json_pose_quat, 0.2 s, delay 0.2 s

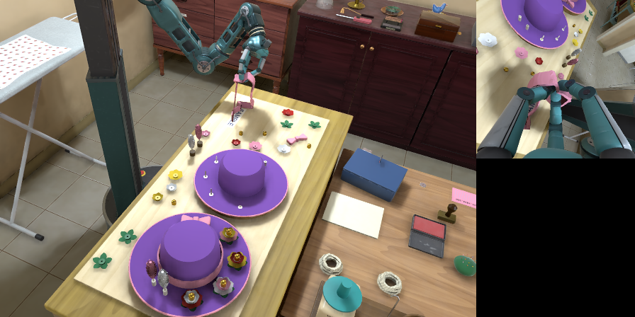R 407 -184 217, -40 -61 -68, -90 42 16, 0, tips 0 -7 153, 10 6 155, -5 3 155. Base. Camera 211 -1465 1001, 11 73 -68, 99 -10 5
{"arm": {"position": [0.407, -0.184, 0.217], "rotation": [0.369, 0.518, -0.756, 0.150], "gripper": 0.000, "thumb": [0.000, -0.007, 0.153], "index": [0.010, 0.006, 0.155], "middle": [-0.005, 0.003, 0.155]}, "base": [0.000, 0.000, 0.000]}

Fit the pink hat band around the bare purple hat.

{"arm": {"position": [0.409, -0.173, 0.257], "rotation": [0.445, 0.482, -0.724, 0.212], "gripper": 0.016, "thumb": [0.000, 0.011, 0.142], "index": [-0.015, -0.008, 0.138], "middle": [0.019, -0.011, 0.137]}}
